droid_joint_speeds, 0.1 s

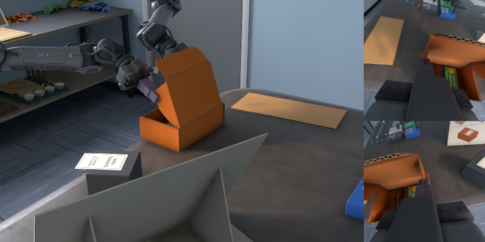R joints 26 27 -67 100 42 -57 34, 583 -106 149, 86 -3 -50, -4 -100 -2, 2. L joints 33 29 -74 100 38 -61 42, 585 99 150, 86 2 -51, 2 -100 1, 2. Torso joints 453. Base. Camera 1396 -997 631, -57 70 -42, 78 62 -3

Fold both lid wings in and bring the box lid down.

[-0.08, -0.13, -0.55, -0.37, 1.06, 0.86, -0.29, 0.99, -0.01, -0.11, -0.67, -0.36, 1.19, 0.73, -0.36, 0.99, 0.000, 0.000, 0.000, 0.00]
